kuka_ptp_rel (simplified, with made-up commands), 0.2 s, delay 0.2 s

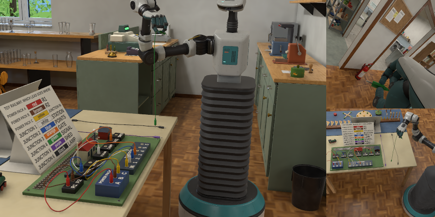R joints 70 56 101 103 -101 -8, 462 -332 1270, 24 32 -92, 57 72 40, 1, tips 18 35 106, 19 56 107, 6 45 63, -10 43 56, -22 42 50. Torso joints 294. Base. Camera 2356 42 1416, -95 -18 -26, -19 98 2

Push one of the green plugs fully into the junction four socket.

GRIP(0.0)
